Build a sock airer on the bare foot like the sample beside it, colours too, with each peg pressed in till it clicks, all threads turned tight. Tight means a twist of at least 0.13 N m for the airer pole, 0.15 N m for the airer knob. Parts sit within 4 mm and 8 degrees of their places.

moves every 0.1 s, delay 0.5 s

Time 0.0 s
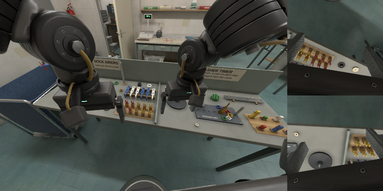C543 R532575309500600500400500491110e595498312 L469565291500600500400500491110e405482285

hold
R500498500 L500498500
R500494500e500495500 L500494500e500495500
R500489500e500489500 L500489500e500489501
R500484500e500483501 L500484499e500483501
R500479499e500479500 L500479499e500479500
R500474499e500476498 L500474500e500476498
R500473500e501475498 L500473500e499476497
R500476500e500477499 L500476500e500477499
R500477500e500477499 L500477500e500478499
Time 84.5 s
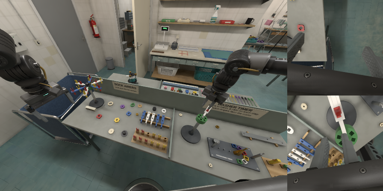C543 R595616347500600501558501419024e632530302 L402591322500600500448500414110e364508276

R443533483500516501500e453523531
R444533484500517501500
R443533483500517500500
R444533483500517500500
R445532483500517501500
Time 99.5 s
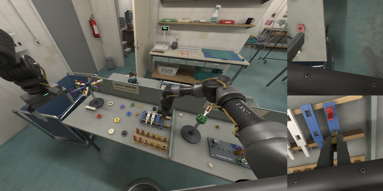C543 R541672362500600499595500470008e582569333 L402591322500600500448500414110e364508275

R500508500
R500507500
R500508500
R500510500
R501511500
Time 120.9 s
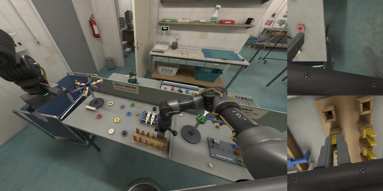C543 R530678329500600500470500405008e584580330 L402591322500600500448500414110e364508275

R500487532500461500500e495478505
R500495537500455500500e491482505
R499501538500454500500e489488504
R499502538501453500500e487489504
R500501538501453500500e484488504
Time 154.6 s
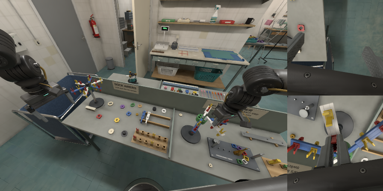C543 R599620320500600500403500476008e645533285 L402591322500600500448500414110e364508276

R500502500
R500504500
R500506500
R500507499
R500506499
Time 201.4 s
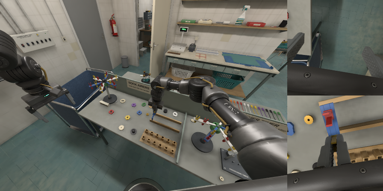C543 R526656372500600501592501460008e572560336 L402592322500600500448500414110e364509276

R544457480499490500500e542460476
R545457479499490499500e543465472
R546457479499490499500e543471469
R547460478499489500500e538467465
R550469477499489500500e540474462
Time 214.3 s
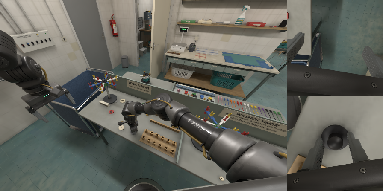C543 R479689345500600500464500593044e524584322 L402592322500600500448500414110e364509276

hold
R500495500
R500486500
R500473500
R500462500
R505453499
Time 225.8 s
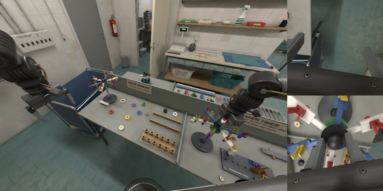C543 R611627323500600500505500400037e650542280 L402592322500600500448500414110e364508276

R500499500500437500500
R500500500500438500500
R500500500500438500500e500497500
R500500500500439500500
R500499500500438500500
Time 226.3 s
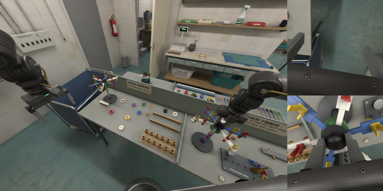C543 R611627323500600500595500470037e649541280 L402591322500600500448500414110e364508276

R500500500500439500500
R500500500500438500500e500498500
R500500499500438500500
R500500500500438500500
R500500500500440500463e500500500
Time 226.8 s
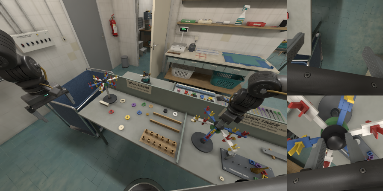C543 R611627323500600500569500572037e649541280 L402591322500600500448500414110e364508276

R500500500500459500500
R500500500500482500500
hold
R500500500499501500500
R500500499500520500500
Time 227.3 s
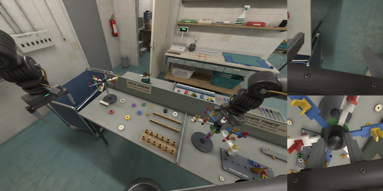C543 R611627323500600500477500597037e649541280 L402592322500600500448500414110e364509276

R500500499500543500500
R500500500500558500500e500499500
R500500500500561500500
R500500500500562500500
R500500500500562500500e500500500
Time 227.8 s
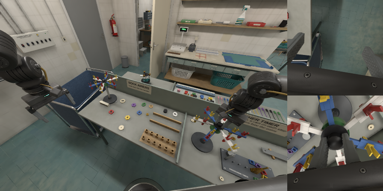C543 R611628323500600500446500584027e649541280 L402592322500600500448500414110e364509276

R500500500500562500500
R500500500500561500500
R500500500500562500500e501500499
R500500500500561500500
R500500500500562500500
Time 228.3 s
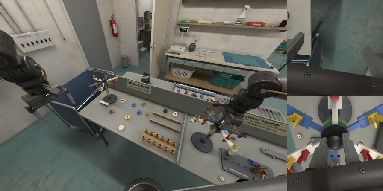C543 R611627323500600500545500589027e649541280 L402591322500600500448500414110e364508276

R500500500500563500500e501501499
R500500500500562500500
R500500500500561500500
R500500500500562500500e500501500
R500500500500563500500
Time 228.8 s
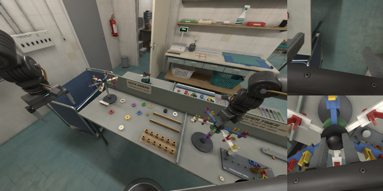C543 R611627323500600500599500512027e649541280 L402591322500600500448500414110e364508276

R500500500500561500500
R500500500500562500500e500500500
R500501500500561500500
R500501500500562500500
R500501500500563500500e500500500
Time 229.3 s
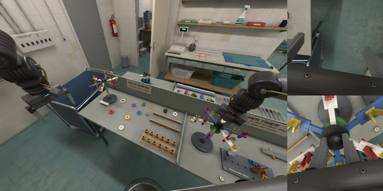C543 R611628323500600500545500411027e650542280 L402592322500600500448500414110e364509276

R500501500500562500500
R500501500500561500500
R500501499500562500500e500501500
R500501499500562500500
R500501500500561500500
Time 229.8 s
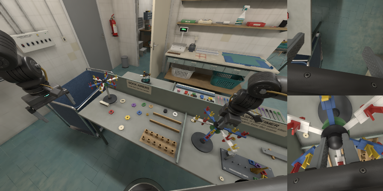C543 R611628323500600500440500420027e650543280 L402592322500600500448500414110e364509276

R500501500500542500500
R500501499500518500500
R500501499500504500500
hold
hold
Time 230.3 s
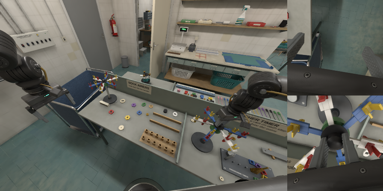C543 R611628323500600500400500506027e650543280 L402592322500600500448500414110e364509276

R500501500500500500511
hold
hold
hold
hold
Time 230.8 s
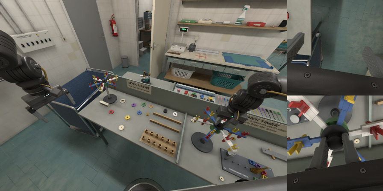C543 R611628323500600500410500543027e650544280 L402592322500600500448500414110e364509276

hold
R500499499500490500500e499496500
R500499499500468500500
R500499500500448500500
R500500500500439500500
R500500500500438500500e499498501
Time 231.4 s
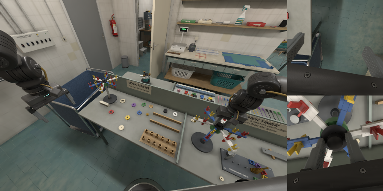C543 R611628323500600500410500543038e650544280 L402592322500600500448500414110e364509276

R500500500500438500500
R500500501500438500500
R500500500500439500500e499499501
R500500499500439500500
R500500500500438500500
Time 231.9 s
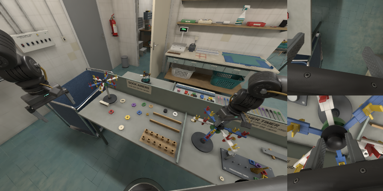C543 R611627323500600500402500482038e650543280 L402591322500600500448500414110e364508276

R500500500500439500500e500498500
R500500500500439500500
R500499500501439500500
R500500500501438500500e499498500
R500500499500437500500
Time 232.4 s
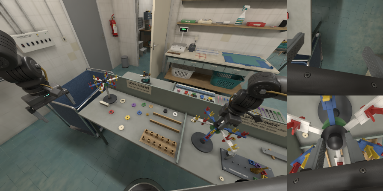C543 R611628323500600500483500401038e650543280 L402592322500600500448500414110e364509276

R500500500500438500500
R500500500500438500500
R500500500500438500500e500497500
R500499500500438500500
R500499500501438500500
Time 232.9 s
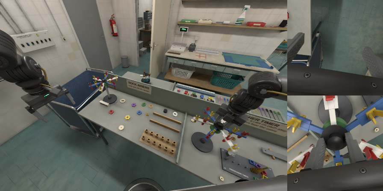C543 R611628323500600500580500440038e649541280 L402591322500600500448500414110e364509276

R500500500500437500500
R500500500500437500500e500497500
R500500500500438500500
R500500500500439500500
R500500500500438500500
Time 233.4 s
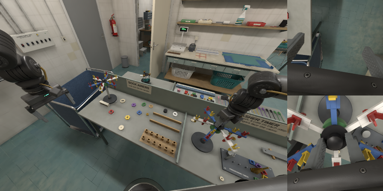C543 R611627323500600500590500545038e649541280 L402591322500600500448500414110e364508276

R500500500500437500500e500498500
R500500499500447500462
R500500500500470500500
R500500500500491500500
hold
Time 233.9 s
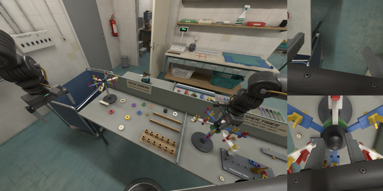C543 R611627323500600500500500600038e649541280 L402591322500600500448500414110e364508276

R500500500500509500500
R500500500500532500500
R500500500500552500500
R500500500500560500500e500499500
R500500500500561500500
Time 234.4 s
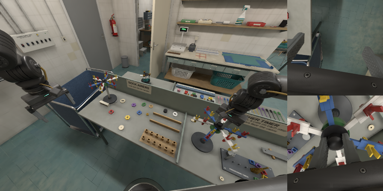C543 R611628323500600500443500582027e649540280 L402591322500600500448500414110e364508276

R500500500500562500500
R500500500500563500500e501501499
R500500500500562500500
R500500500500562500500
R500500500500562500500e501500499
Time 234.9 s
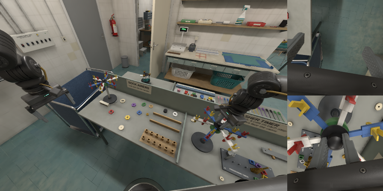C543 R611628323500600500512500599027e649541280 L402591322500600500448500414110e364508276

R500500500500562500500
R500500500500562500500
R500500500500562500500e501501499
R500500500500562500500
R500500500500562500500
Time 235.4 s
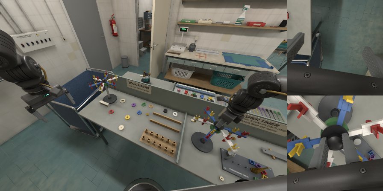C543 R611628323500600500590500543027e649542280 L402591322500600500448500414110e364508276

R500500500500562500500e500500500
R500500500500562500500
R500500500500562500500
R500500500500562500500e501499499
R500500500500562500500
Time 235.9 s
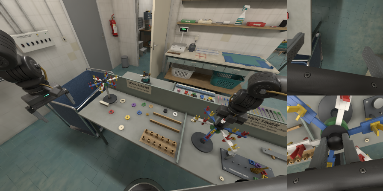C543 R611628323500600500579500439027e649542280 L402592322500600500448500414110e364509276

R500500500500562500500
R500500500500562500500
R500500500500562500500e500499500
R500500500500562500500
R500500500500562500500
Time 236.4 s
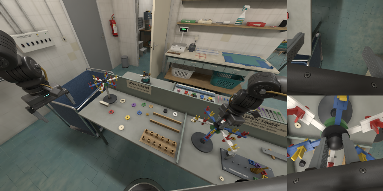C543 R611628323500600500470500405027e650542280 L402592322500600500448500414110e364509276

R500500500500563500500
R500500500500552500500e500499500
R500500500500529500500
R500500500500510500500
hold
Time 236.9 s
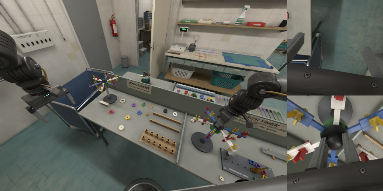C543 R611628323500600500404500473027e650543280 L402592322500600500448500414110e364509276

hold
R500500500500500500511
hold
hold
hold
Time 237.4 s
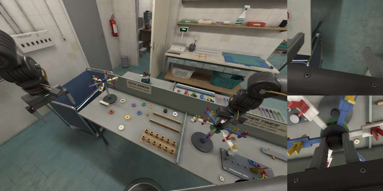C543 R611628323500600500410500543027e650543280 L402592322500600500448500414110e364509276

R500500499500490500500
R500500499500468500500
R500500500500448500500
R500500500500440500500e500498500
R500500500500439500500
R500499500500438500500
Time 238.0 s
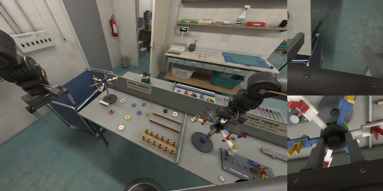C543 R611628323500600500410500543038e650543280 L402592322500600500448500414110e364509276

R500500500500438500500e500499500
R500500500500437500500
R500500500500439500500
R500500499500439500500e499497500
R500500499500438500500
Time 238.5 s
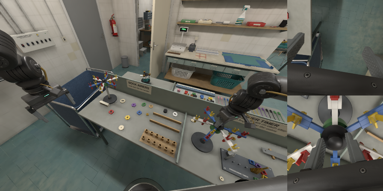C543 R611628323500600500408500461038e650543280 L402592322500600500448500414110e364509276

R500499500500438500500
R500499500500438500500
R500500500501439500500
R500500500501438500500e499497500
R500500500500439500500
